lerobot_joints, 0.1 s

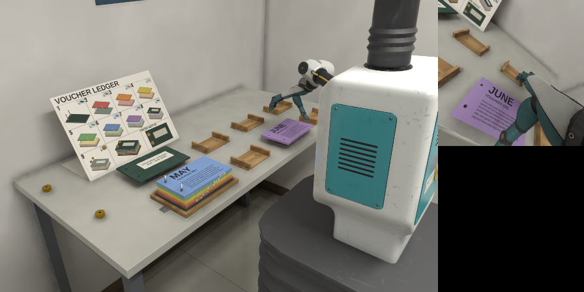R joints 32 53 65 61 -68 -22, 514 -607 100, 3 3 -100, 100 2 3, 96, tips 15 -33 110, 21 126 110, 4 127 111, -12 127 108, -30 122 87. Torso joints 333. Base. Camera -158 582 651, 59 -67 -45, -76 -65 -2
{"j1.pos": 32.2, "j2.pos": 52.9, "j3.pos": 64.9, "j4.pos": 61.0, "j5.pos": -67.6, "j6.pos": -22.2, "grip.pos": 100, "thumb_x.pos": 14.8, "thumb_y.pos": -33.0, "thumb_z.pos": 109.6, "index_x.pos": 21.1, "index_y.pos": 125.9, "index_z.pos": 110.2, "middle_x.pos": 4.4, "middle_y.pos": 127.1, "middle_z.pos": 111.4, "ring_x.pos": -12.4, "ring_y.pos": 127.2, "ring_z.pos": 107.6, "little_x.pos": -29.8, "little_y.pos": 122.0, "little_z.pos": 87.1, "t1.pos": 332.6, "forward.pos": 0.0, "left.pos": 0.0, "turn_left.pos": 0.0}

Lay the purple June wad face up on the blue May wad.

{"j1.pos": 31.2, "j2.pos": 50.7, "j3.pos": 61.4, "j4.pos": 60.6, "j5.pos": -64.0, "j6.pos": -25.3, "grip.pos": 100, "thumb_x.pos": 14.8, "thumb_y.pos": -33.3, "thumb_z.pos": 109.1, "index_x.pos": 21.4, "index_y.pos": 126.6, "index_z.pos": 109.5, "middle_x.pos": 4.4, "middle_y.pos": 127.1, "middle_z.pos": 111.4, "ring_x.pos": -12.4, "ring_y.pos": 127.3, "ring_z.pos": 107.5, "little_x.pos": -29.7, "little_y.pos": 122.0, "little_z.pos": 87.2, "t1.pos": 332.6, "forward.pos": 0.0, "left.pos": 0.0, "turn_left.pos": 0.0}
